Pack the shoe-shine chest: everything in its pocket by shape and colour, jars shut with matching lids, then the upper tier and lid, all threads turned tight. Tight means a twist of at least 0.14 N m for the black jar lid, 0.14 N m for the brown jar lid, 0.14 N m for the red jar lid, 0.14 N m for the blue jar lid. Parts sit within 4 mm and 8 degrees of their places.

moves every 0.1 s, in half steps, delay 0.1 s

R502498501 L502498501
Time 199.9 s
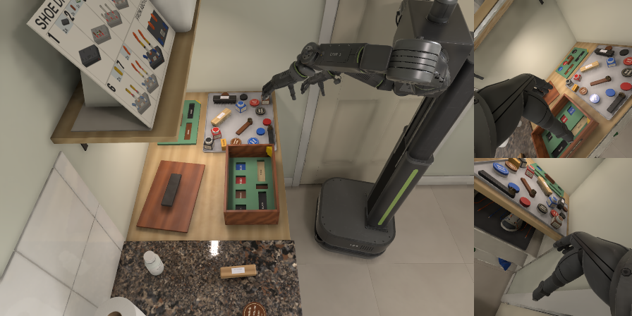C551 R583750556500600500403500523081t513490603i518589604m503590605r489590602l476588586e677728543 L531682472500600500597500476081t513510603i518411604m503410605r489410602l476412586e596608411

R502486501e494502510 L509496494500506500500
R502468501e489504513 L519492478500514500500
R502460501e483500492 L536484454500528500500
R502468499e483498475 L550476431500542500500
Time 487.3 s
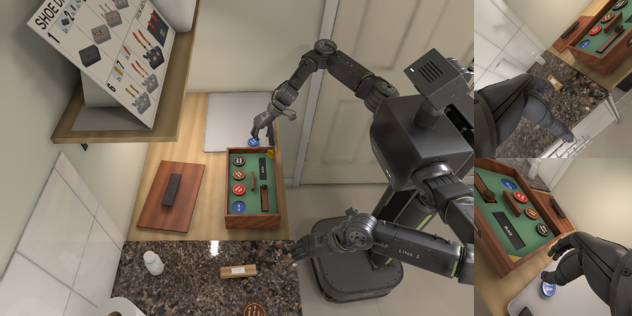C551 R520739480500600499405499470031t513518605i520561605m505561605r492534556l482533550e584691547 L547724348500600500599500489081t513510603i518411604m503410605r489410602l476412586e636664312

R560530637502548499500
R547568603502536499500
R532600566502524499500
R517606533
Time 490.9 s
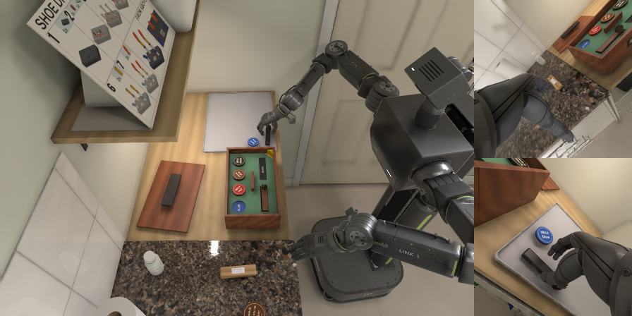C551 R526762503500600500400500499033t513517605i520562605m505562605r492534556l482533550e601699557 L547724348500600500599500489081t513510603i518411604m503410605r489410602l476412586e636663312

R504496501500506500500t500502500i500499500
R504494501500514500500t500507499i500497500m500498500r500500499l500500499
R504492501499518502500t500503500
R504494501499518502500t500504500
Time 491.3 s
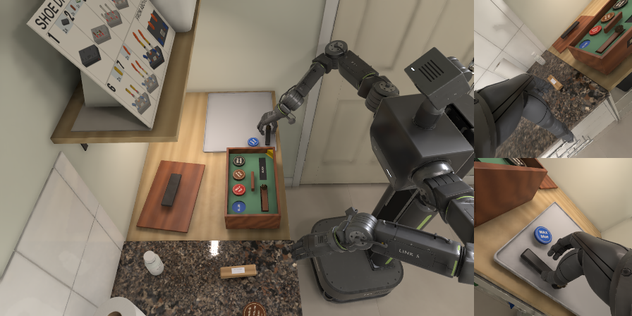C551 R527761504500600500400500504028t513520604i520560605m505561605r492534555l482533550e601699557 L547724348500600500599500489081t513510603i518411604m503410605r489410602l476412586e636663312

Rt501509498i499495499m500495499r500500498l500500499
R504498501500506500500t500499500i500499500m500499500r500500501l500500501
Ri500501500
R502498499
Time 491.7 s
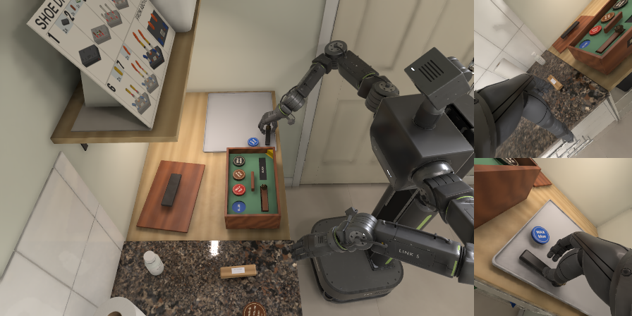C551 R527761504499600499401500510021t513524604i520557605m505558605r492534555l482533550e601699556 L547724348500600500599500489081t513510603i518411604m503410605r489410602l476412586e636663312

hold
hold
R502512501
R502524501502498499500
R502532501
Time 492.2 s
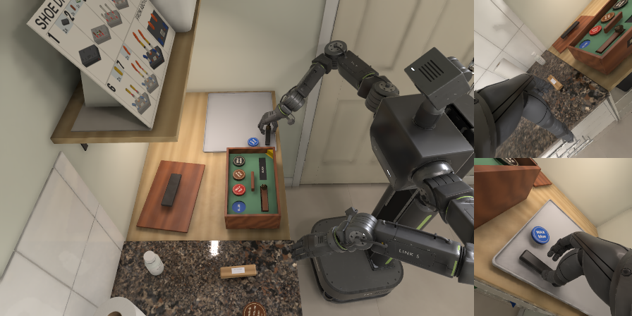C551 R527761504500600500401500510026t512520604i520559605m505559605r492534556l482533550e600699556 L547724348500600500599500489081t513510603i518411604m503410605r489410602l476412586e636663312

R502530499t500503500i500497500m500498500
R502522499t500505500i500495500m500496500
R502514499i500495500m500496500
Rt500504500i500495500m500496500
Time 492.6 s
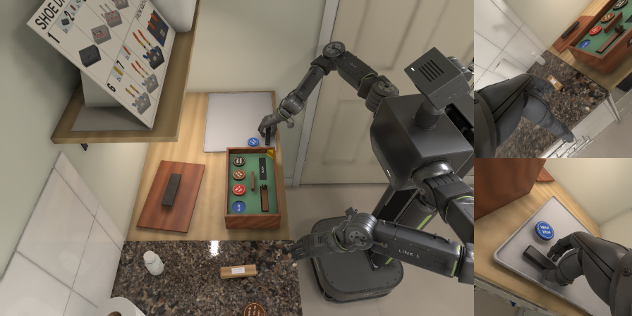C551 R527766504500600500400500510022t513522604i520557605m505558605r492534556l482533550e599700556 L547724348500600500599500489081t513510603i518411604m503410605r489410602l476412586e636663312

Rt500499500i499500500m500495500
Rt500504499i499498499m500499499r500500499l501500499
R502496499t501510497i499496498m500497498r500500498l501500498
R502476499t502515496i500493498m500496498r500500497
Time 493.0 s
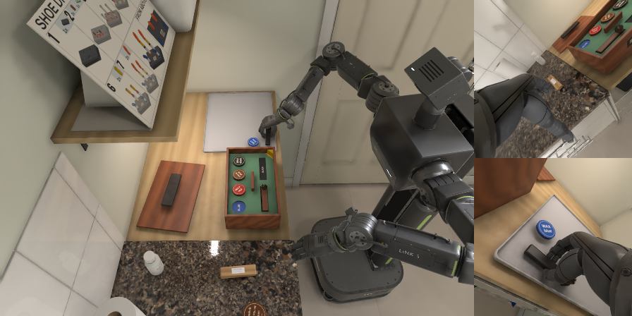C551 R527767504500600500400500510020t512522605i519555605m505554605r492534556l482533550e599700556 L547724348500600500599500489081t513510603i518411604m503410605r489410602l476412586e636663312

R502448499l500500498
R502410499r500500498l500500498
R503380497i499493498m499494498r500500498
R500366484r500500498l501500498
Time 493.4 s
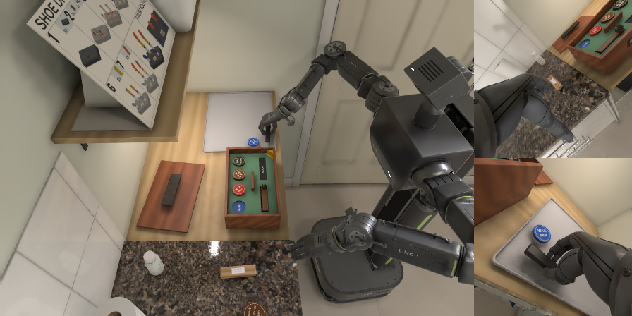C551 R527760504500600500400500510018t513525604i520555605m506555605r492534553l482533548e600699556 L547724348500600500599500489081t513510603i518411604m503410605r489410602l476412586e636663312

R496372460499498502500r500500498e479468489
R490404422497496505500e446460475
R485440388496494509500r500500498l500500498
R481470362497494511500
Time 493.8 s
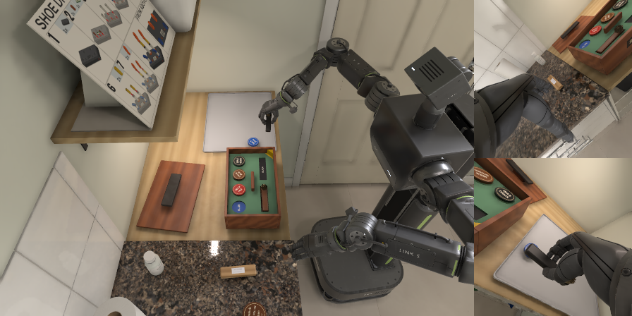C551 R526739498499600499400499509017t513525604i520555605m505555605r492534551l483533546e598694555 L547724348500600500599500489081t513510603i518411604m503410605r489410602l476412586e636663312

R479486348495494514500
R480496344495492514500r499501498l500501499e387456407
R480500342493492514500e393442391
R481504348493492514500e404434378
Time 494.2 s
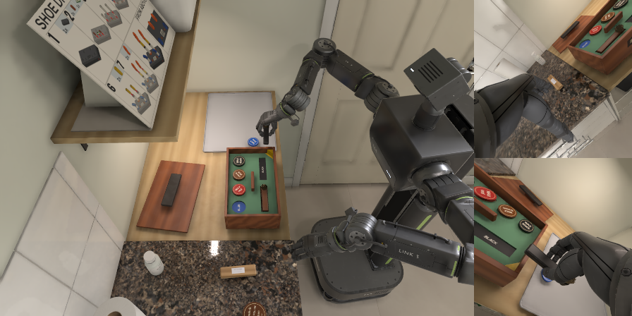C551 R522736474492600498400492506017t513525604i520555605m505555605r492534549l482533544e580688544 L547724348500600500599500489081t513510603i518411604m503410605r489410602l476412586e636664312

R482512358495494514500e416446377
R486530392497494511500r500501499l500501499e437476399
R492548430
R498560468
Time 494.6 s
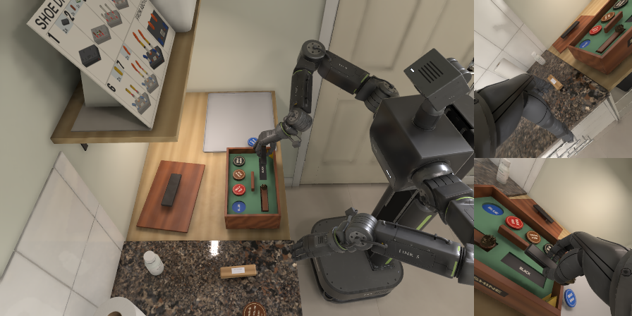C551 R518738450485599495401485502017t513525604i520555605m505555605r491535548l482534544e565679524 L547724348500600500599500489081t513510603i518411604m503410605r489410602l476412586e636664312

R499556490
R502540499499500502500
hold
hold
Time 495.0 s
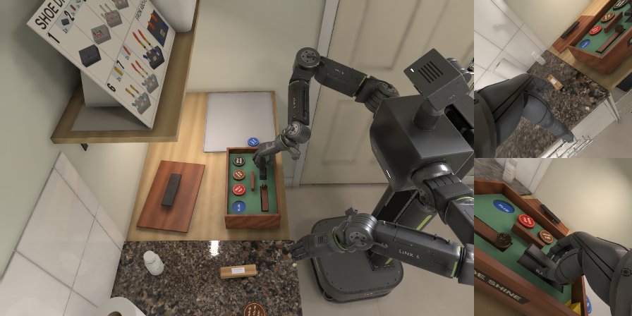C551 R517747446484598494401484501017t513525604i520555605m505555605r492535547l482535543e561683519 L547724348500600500599500489081t513510603i518411604m503410605r489410602l476412586e636664312

R502500501
hold
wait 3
R501498504
hold
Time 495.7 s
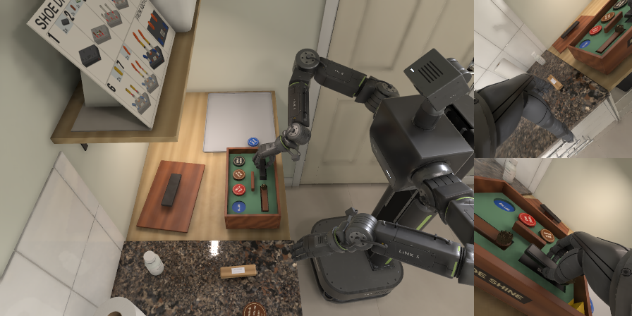C551 R517748446483598494401483501017t513525604i520555605m505555605r492535547l482535543e561684519 L547724348500600500599500489081t513510603i518411604m503410605r489410602l476412586e636664312

hold
hold
hold
R504508501501500502500
R505514503499498504500
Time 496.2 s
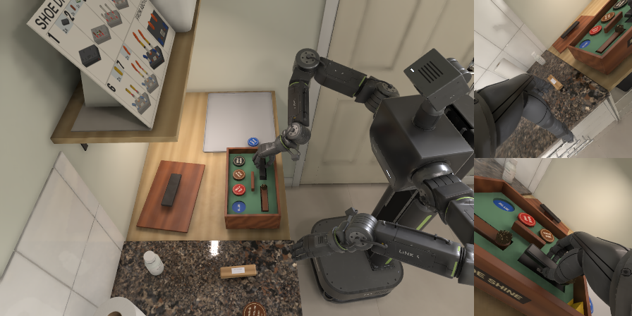C551 R517748446483598494401483501017t513525604i520555605m505555605r492535547l482535543e561684519 L547724348500600500599500489081t513510603i518411604m503410605r489410602l476412586e636664312

R510516506
R513510509
R512504507500500500500
R508502506500500494500
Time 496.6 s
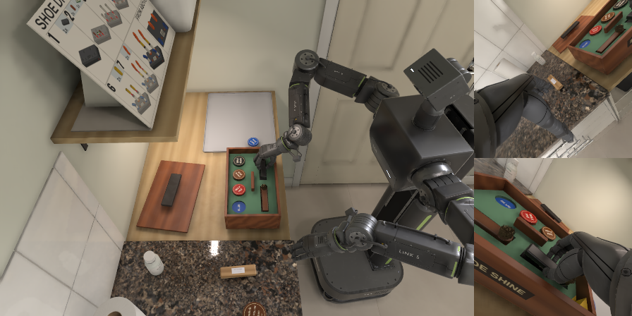C551 R518750447481598493402481500017t513525604i520555605m505555605r492535547l482535543e561686520 L547724348500600500599500489081t513510603i518411604m503410605r489410602l476412586e636664312

R501504502500500484500e499492496
R494506502502500475500
R492506500502500475500
R494506500503500479500
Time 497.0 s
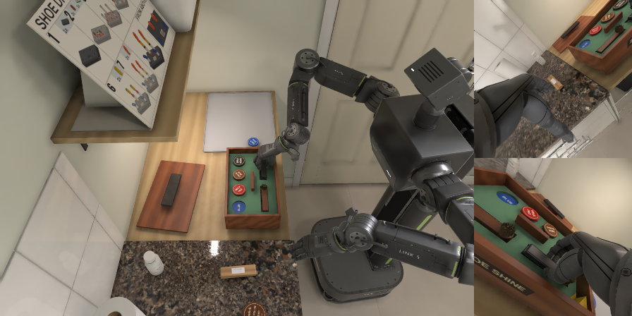C551 R518751447491599494400491500017t513525604i520555605m505555605r492535547l482535543e561685520 L547724348500600500599500489081t513510603i518411604m503410605r489410602l476412586e636663312

R496506499
hold
R498504501
hold
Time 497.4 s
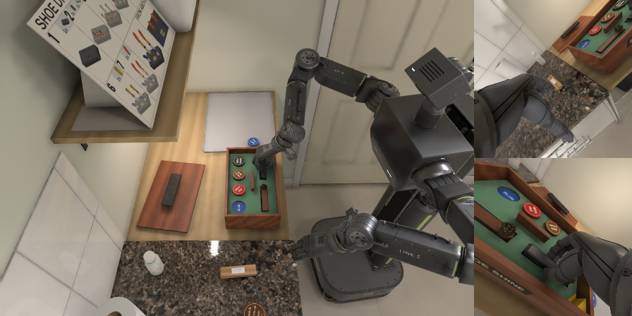C551 R518751447498600495400498500018t512524604i520554605m505555605r492535547l482535543e561684519 L547724348500600500599500489081t513510603i518411604m503410605r489410602l476412586e636663312

hold
Rt501506498i499497499m500497499
R501502502t500501500i500501500m500501500
Rt500499500
R502498501t500499500i500502500m500502500
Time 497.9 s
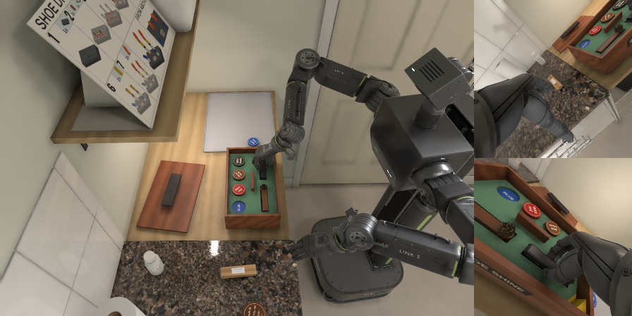C551 R518751447498600495400498500019t512524604i520555605m505555605r492535547l482535543e561684519 L547724348500600500599500489081t513510603i518411604m503410605r489410602l476412586e636663312

R502486501t500498500i500502500m500502500
R502470501t500497500i500503500m500503500
R502444501502500499500t500496500i500503500m500504500e509470502
R502430501504500499500t500496500m500503500r500500501l500499501e512456499
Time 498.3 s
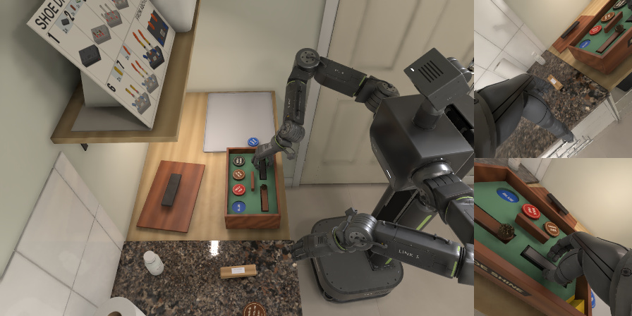C551 R518749447498600495400498500023t512522604i520558605m505558605r492535547l482535543e561683519 L547724348500600500599500489081t513510603i518411604m503410605r489410602l476412586e636663312

R502428499506500498500i500502500r500499505l500498504
R502442499508500498500r500500504l500499503
R502462499508500498500r500499503
Rr500500502l501499503
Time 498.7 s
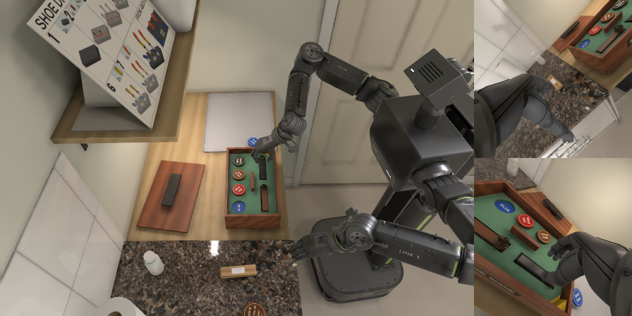C551 R518739447499600498400499500030t512518604i520560605m505561605r492534551l482533546e563676519 L547724348500600500599500489081t513510603i518411604m503410605r489410602l476412586e636664312

hold
Rr500500502
Rr500500502l500500502
hold
Rr500500502 B503498504
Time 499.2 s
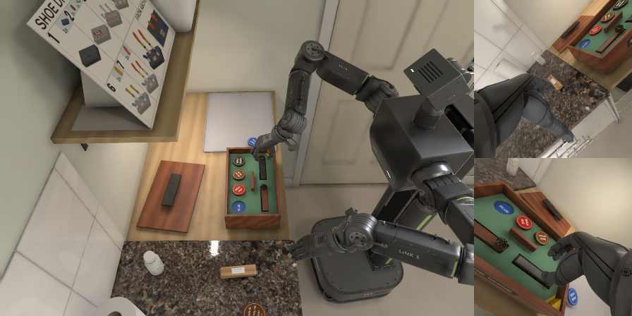C551 R518736447500600500400500500030t512518604i520561605m505561605r492534554l482532549e563675518 L547724348500600500599500489081t513510603i518411604m503410605r489410602l476412586e636664312

B512494517
B525488534
B538482550
B546479559
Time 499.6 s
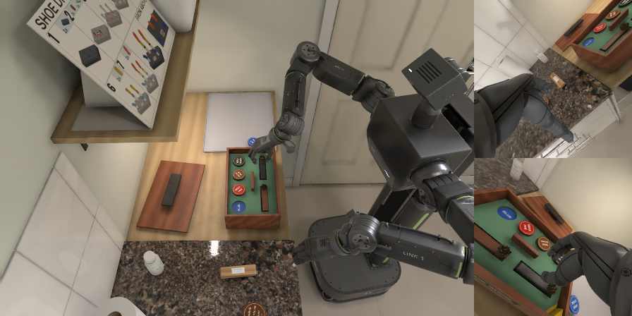C551 R513736441499600500400499495030t512518604i520561605m505561605r492534555l482533550e554675515 L548723345500600500600500493081t513510603i518411604m503410605r489410602l476412586e636664313

B549478563
B546479561
B539482553
B529486539
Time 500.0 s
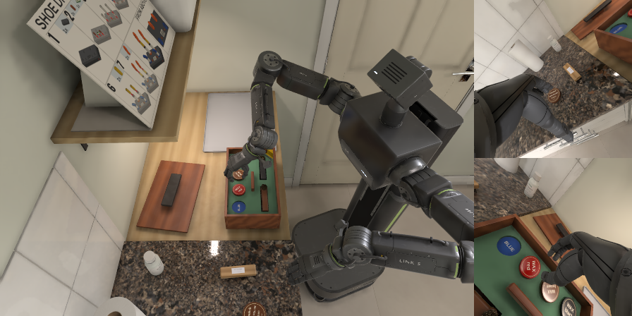C551 R491737422500600500403500477030t512518604i520561605m505561605r492534555l482533550e520675502 L542724333501600500599499511081t513510603i518411604m503410605r489410602l476412586e637664318

B516492522
hold
hold
hold
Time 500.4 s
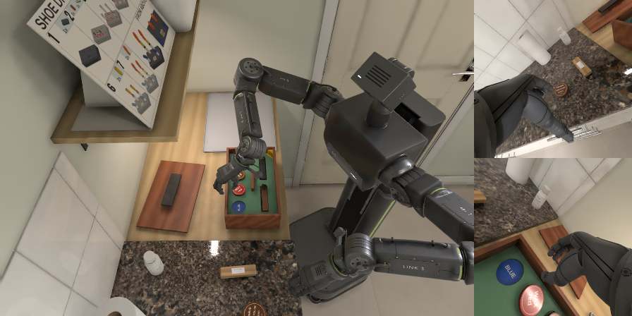C551 R484737412500600500405500470030t512518604i520561605m505561605r492534555l482533550e507675494 L542724327501600500598500519081t513510603i518411604m503410605r489410602l476412586e639664320

hold
hold
hold
hold
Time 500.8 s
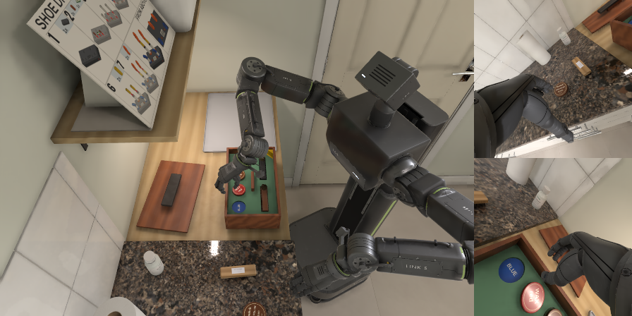C551 R485736412499600500405500470030t512518604i520561605m505561605r492534555l482533550e507675494 L543724327500600500598500519081t513510603i518411604m503410605r489410602l476412586e638664320

hold
R506476507500496500500t500497500i500503500m500503500e508482506
R506458517500490500500t500491500i500509500m500509500e514472523
R512456545500470500500t500486500i500513500m500514500
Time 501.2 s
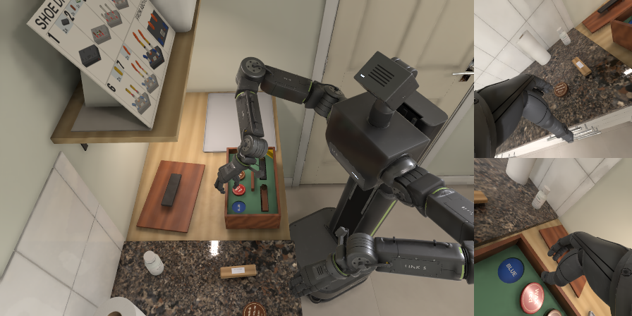C551 R485736412500600500405500470031t512518604i520561605m505561605r492534555l482533550e507674494 L543724327500600500598500519081t513510603i518411604m503410605r489410602l476412586e638664320

R521470573500450500500i500511500m500511500
R530490600500430500500
R533506613500420500500
R535516621500414500500 L501498504
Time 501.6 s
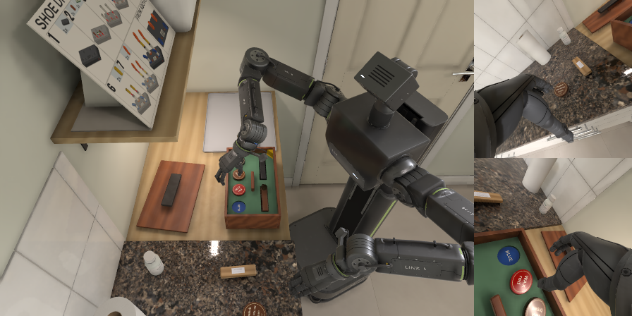C551 R488730422500600500415500448057t512505604i520574605m505574605r492534555l482533550e512674510 L543724327500600500598500519081t513510603i518411604m503410605r489410602l476412586e638664320

R535522621499414498500
R537522620499412498500
R537522620499412498500
R537522620500412500500
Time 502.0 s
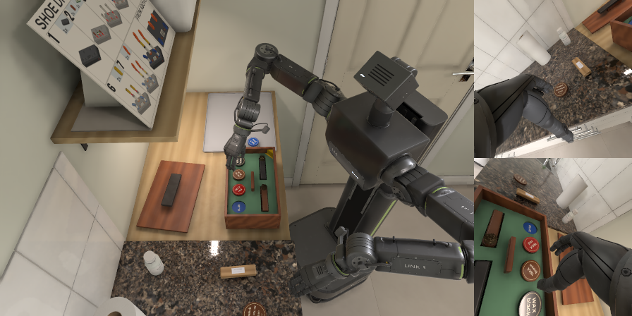C551 R494733442500600500450500414058t512504604i520575605m505575605r492534555l482533550e524686535 L542724327500600500598500519081t513510603i518411604m503410605r489410602l476412586e638664320

R537522620500412500500
R537522619499412498500
R536522615499414498500
R532520601499424498500
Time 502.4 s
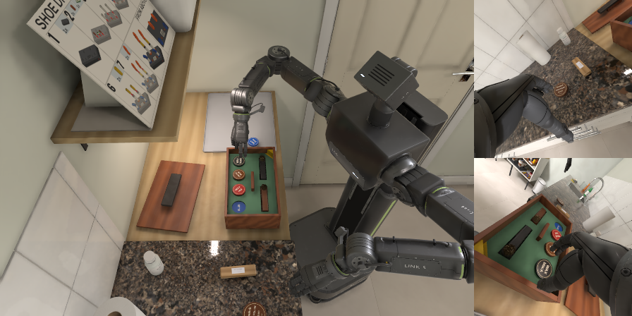C551 R500737462499600500497500400058t512504604i520575605m505575605r492534555l482533550e538697547 L542724327500600500598500519081t513510603i518411604m503410605r489410602l476412586e638664320

R528520586499436498500
R523526575501446498500
R522534569501450498500
R520542561502456499500e512496505 Le500500500
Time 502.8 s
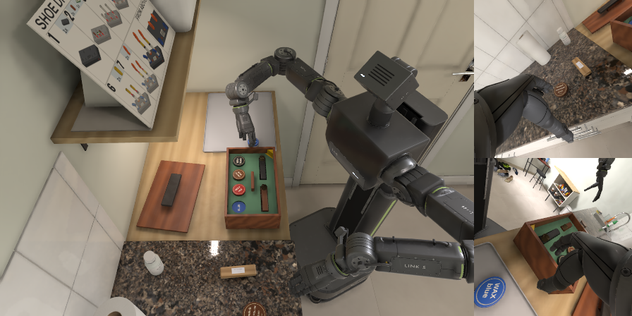C551 R505741477500600499536499407058t512504604i520575605m505575605r492534555l482533550e545701551 L542724327500600500598500519081t513510603i518411604m503410605r489410602l476412586e638664320

R518544555502460499500e507482504 Le502500499
R516544547502466499500e503472503 Le502500499
R515544544502466499500e500468500 Le500498500
R515546542502468499500e498470499 Le498498501
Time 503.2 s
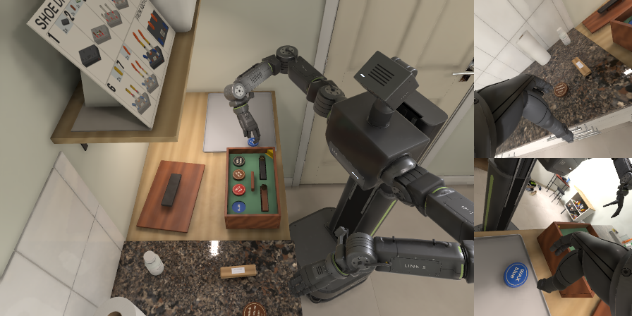C551 R507748487500600499557499418058t512504604i520575605m505575605r492534555l482533550e547699552 L542724328500600500598500519081t513510603i518411604m503410605r489410602l476412586e638664320

R514554540502472499500e495478495
R513556534502476499500
R508542523
hold
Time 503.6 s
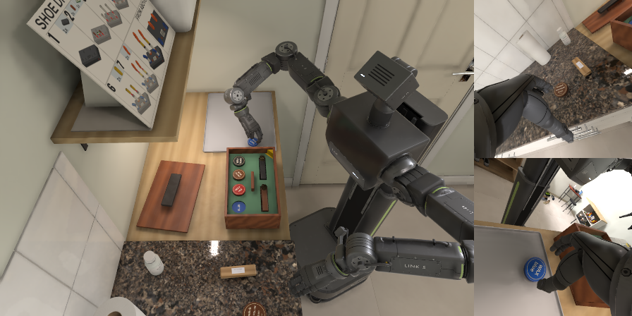C551 R509757493500600500570499429058t512504604i520575605m505575605r492534555l482533550e547695552 L542724327500600500598500519081t513510603i518411604m503410605r489410602l476412586e638663320

hold
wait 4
R504498499
hold
hold
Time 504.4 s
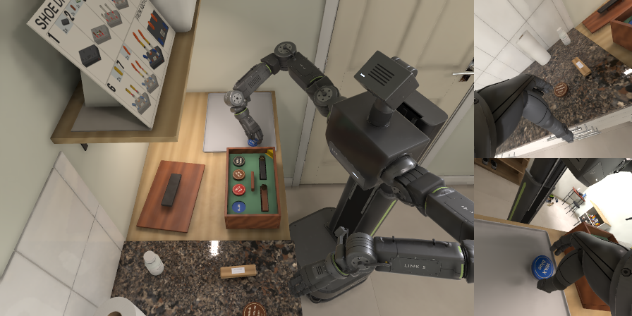C551 R510760495500600500572500431058t512504604i520575605m505575605r492534555l482533550e546696551 L542724327500600500598500519081t513510603i518411604m503410605r489410602l476412586e638663320

R502500499
R502500499
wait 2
R502512499
R502524499
R502530499
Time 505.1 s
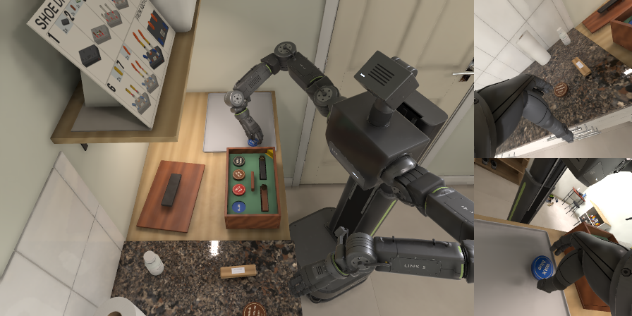C551 R510760494500600500572500431058t512504604i520575605m505575605r492534555l482533550e546696551 L542724327500600500598500519081t513510603i518411604m503410605r489410602l476412586e638663320

R502528499t500504500i500497500m500497500
R502520499t500506500i500494500m500495500
R502512499t500506500m500495500
Rt500506500i500495500m500495500
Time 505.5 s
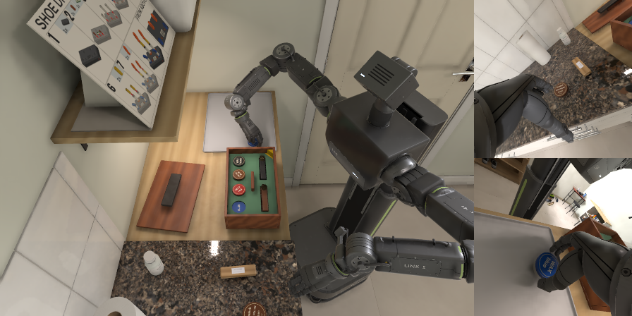C551 R510765494501600500572500431053t512506604i520572605m505572605r492534555l482533550e545697551 L542724327500600500598500519081t513510603i518411604m503410605r489410602l476412586e638663320

Rt500505500i500495500m500495500
Rt500501500i500499500m501500500
R502496501t501507500i499497500m500498500r500500499
R501476502t501515499i499494500m500495499r500500497l500500498
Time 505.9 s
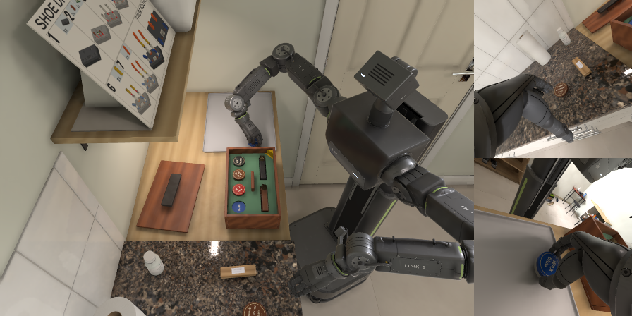C551 R510766494500600500572500431046t512510604i520568605m505568605r492534555l482533550e545697551 L542724327500600500598500519081t513510603i518411604m503410605r489410602l476412586e638663320

R500452500t502519497i499491499m499492498l501500498
R502432499t501517497e513478503
R502424499t501518497i499488499m500490498r500500498l501501498e511458501 Le498500501
R504420501r500500498e505438495
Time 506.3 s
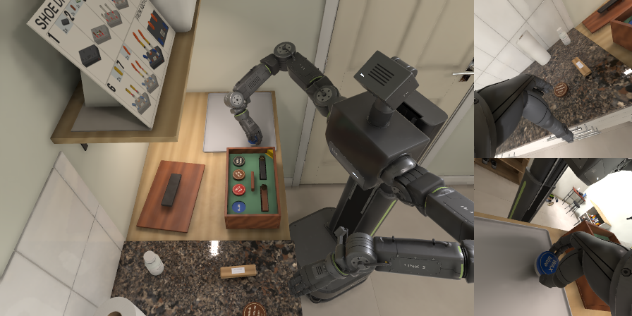C551 R510759494500600500572500431043t513512604i520568605m505568605r492534553l483533548e546695551 L542724328500600500598500519081t513510603i518411604m503410605r489410602l476412586e638663320

R503420495500500500500r500500498l500500498e504430493
R497412472498508501500r500500498l500500498e499434488
R492410444498520501500e491466490
R486432405496536501500i499490498r500500498l500500498
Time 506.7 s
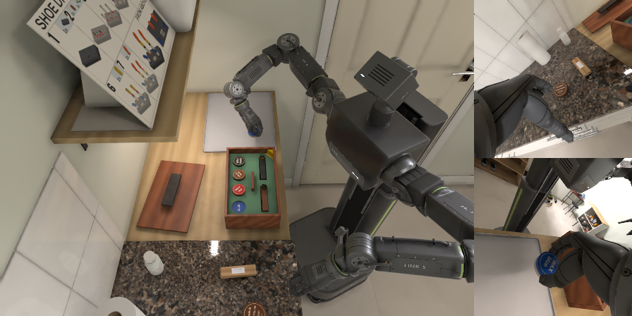C551 R510746493500600500572500430043t513512605i520567606m505567605r492534551l482533546e548685551 L542724328500600500598500519081t513510603i518411604m503410605r489410602l476412586e638663320

R481460373497548503500
R476484353495558503500e431656472
R474494344494562502500r500501499l500501499e418672447
R472496336492554502500e407642419
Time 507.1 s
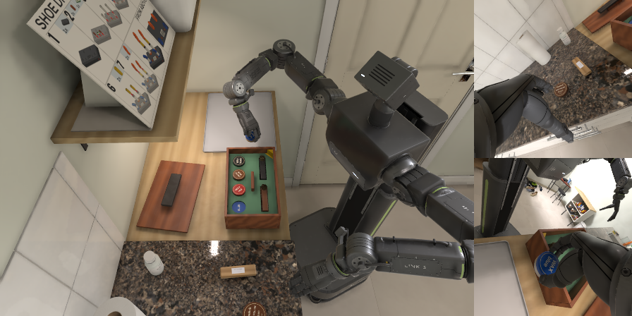C551 R507738475499600500553501415043t513512605i520567605m505567605r492534549l482533544e541695548 L543724327500600500598500519081t513510603i518411604m503410605r489410602l476412586e638663320

R473494331493538504500e400594400
R474494329493510506500e393554381
R475496331495486505500r499501499l500501499e391518365
R475496333498464507500e393488350
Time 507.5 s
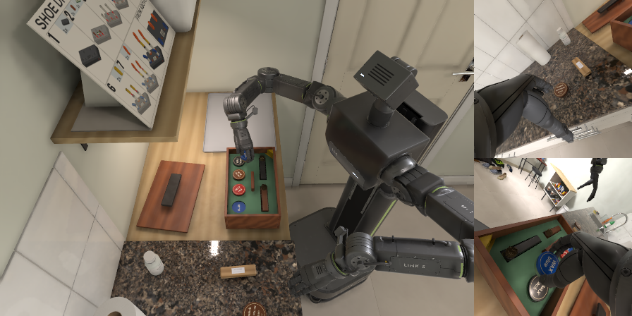C551 R501737448498600497531498405043t513512605i520567605m505567605r492535548l482534543e525715534 L542724328500600500598500519081t513510603i518411604m503410605r489410602l476412586e638663320

R476498335498450509500e406468343
R476500337498444509500e421450337
R477504347498444509500e437434337
R481520379498456509500e460442368
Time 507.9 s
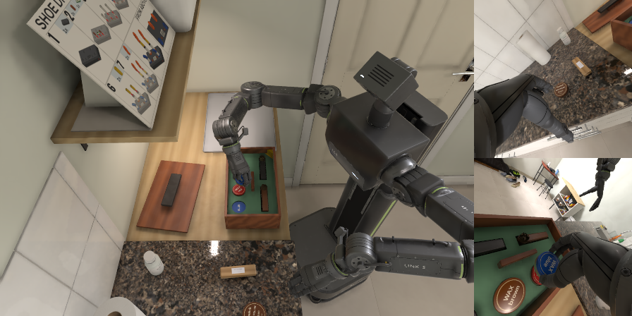C551 R497737421497600495553498415043t513512605i520567605m505567605r491536547l482535543e508712508 L542724327500600500598500519081t513510603i518411604m503410605r489410602l476412586e638663320

R487538419500470508500e478456407
R493550458500484506500e491482449
R498552484
R499538498
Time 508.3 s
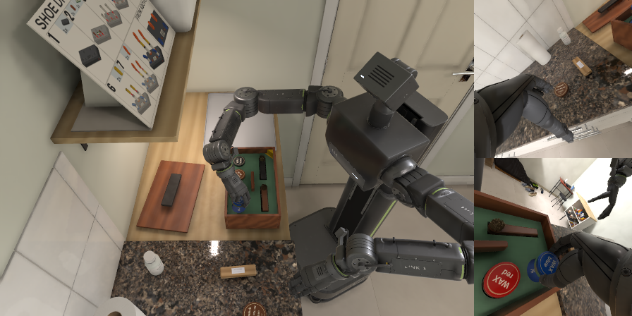C551 R494743404495600495570499428043t513512605i520567605m505567605r491536547l482535543e503705491 L543724327500600500598500519081t513510603i518411604m503410605r489410602l476412586e638663320

hold
hold
hold
hold
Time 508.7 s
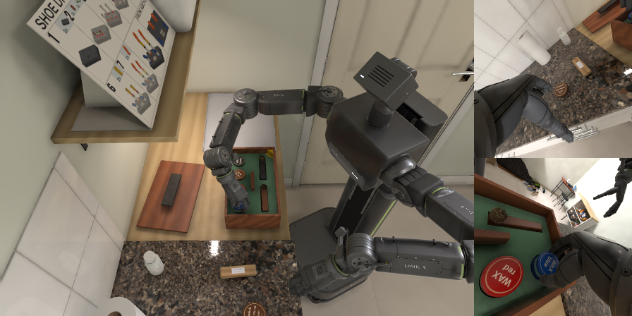C551 R494748404495600494570500429043t513512605i520567605m505567605r491536547l482535543e503706490 L542724327500600500598500519081t513510603i518411604m503410605r489410602l476412586e638663320

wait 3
R501498504
hold
Rt500519497m500492499
R501498502
hold
hold
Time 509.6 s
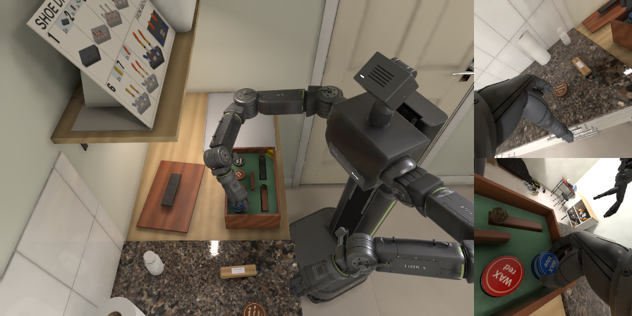C551 R494748404494600494570500429043t512512605i520567605m505567605r491536547l482535543e503706490 L542724327500600500598500519081t513510603i518411604m503410605r489410602l476412586e638663320

R502506501
R502512501
R505512505
R506506507
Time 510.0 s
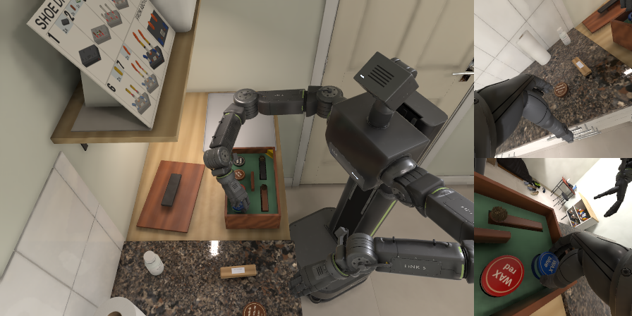C551 R494748404494600494570500429043t511512605i520567605m505567606r491536547l482535543e503707490 L542724327500600500598500519081t513510603i518411604m503410605r489410602l476412586e638663320

R506502507498500501500
hold
R501504502503498497500t502519497m500491498
R500506500508498492500e496490476
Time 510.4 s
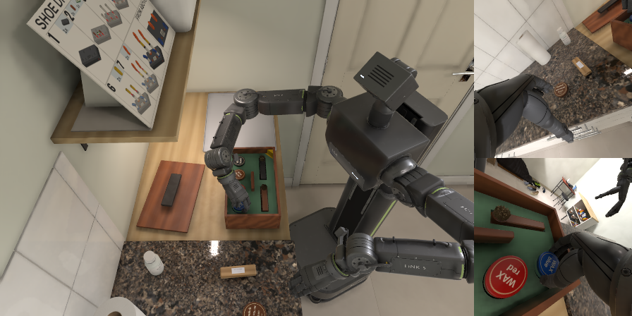C551 R494749404494600494570500429043t511512605i520567605m505567606r491536547l482535543e503707491 L542724327500600500598500519081t513510603i518411604m503410605r489410602l476412586e638663320

R497510497510500489500
R497508497508500492500
hold
hold
